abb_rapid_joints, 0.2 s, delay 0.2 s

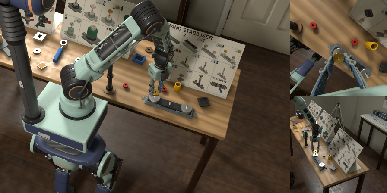R joints 55 40 24 117 -32 29 -61, 380 -246 90, 0 0 -100, 80 -61 0, 40. Torso joints 389. Base. Camera -749 -426 1425, 62 13 -77, 32 -94 11
MoveAbsJ [54.9,39.6,23.7,117.2,-31.7,29.3,-60.6], vmax, fine, tool0;
g_MoveTo 40.5;
Set_torso [389.2];
Set_base [0.0,0.0,0.0];

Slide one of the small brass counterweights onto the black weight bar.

MoveAbsJ [53.7,41.1,22.3,117.1,-32.7,27.7,-59.6], vmax, fine, tool0;
g_MoveTo 30.8;
Set_base [-0.1,0.2,0.0];
